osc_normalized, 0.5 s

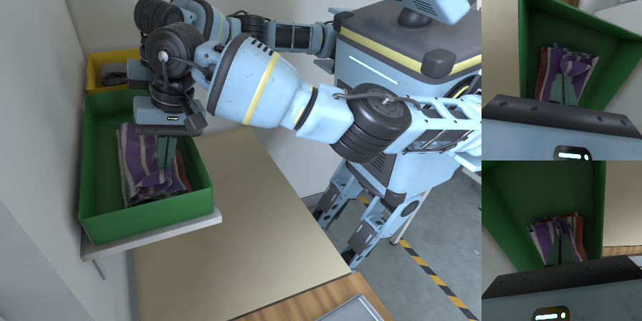R 644 -87 1194, 23 1 -97, -97 0 -23, 2. L 648 86 1196, 24 0 -97, 97 0 24, 2. Base. Camera 669 521 1553, -29 -71 -65, -93 36 1

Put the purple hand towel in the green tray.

[-0.046, 0.005, -0.017, 0.000, 0.103, -0.001, 1.00, -0.055, 0.009, -0.014, 0.003, 0.105, 0.000, 1.00, 0.000, 0.000, 0.000]
